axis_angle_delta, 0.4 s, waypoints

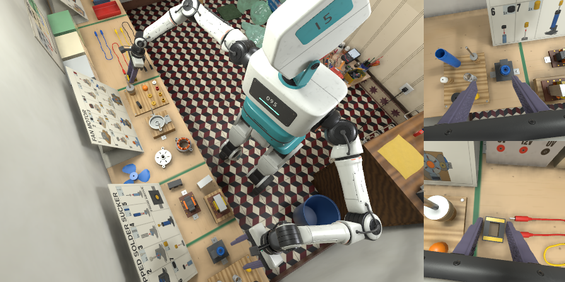R 366 -746 823, 41 -16 -90, -35 -94 0, 51. L 553 308 970, 42 -10 -90, -24 -97 0, 76. Camera 647 179 1887, -31 -27 -91, -74 67 6

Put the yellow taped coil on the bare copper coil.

right position: 0.0 0.0 0.0; rotation: -0.97 -0.26 0.05 0.1; gripper: 3.2
left position: 0.0 0.0 0.0
